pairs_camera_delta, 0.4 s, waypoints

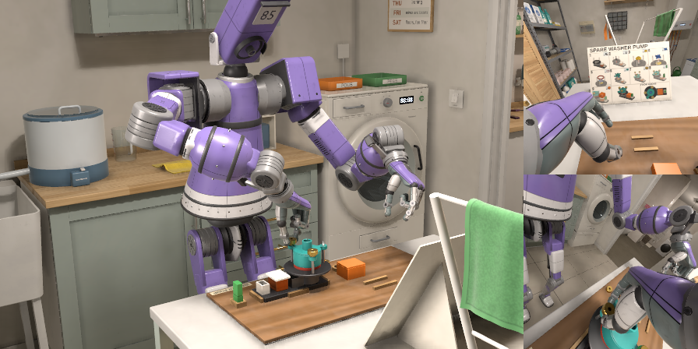R 73 157 1603, 2 97 23, 64 -19 74, 10, tips 15 29 124, 16 65 125, 6 44 66, -10 41 58. L 343 98 1641, -31 94 -10, -71 -16 69, 23, tips 15 -20 125, 15 -73 126, 7 -43 74, -10 -40 66. Base. Camera 665, -3 -97 -24

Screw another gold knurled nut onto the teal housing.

R: position x=+1 y=+0 z=-1 rotation rx=+0.9 ry=+31.6 rz=+7.2 grip=-10 thumb thumb_x=+2 thumb_y=+11 thumb_z=-3 index index_x=+1 index_y=-10 index_z=-3 middle middle_x=+0 middle_y=+1 middle_z=-3 ring ring_x=+0 ring_y=+1 ring_z=-1 | L: position x=+0 y=-1 z=+0 rotation rx=+0.0 ry=+0.0 rz=-0.1 grip=+1 thumb thumb_x=+0 thumb_y=+0 thumb_z=+0 index index_x=+0 index_y=+0 index_z=+0 middle middle_x=+0 middle_y=+0 middle_z=+0 ring ring_x=+0 ring_y=+0 ring_z=-1
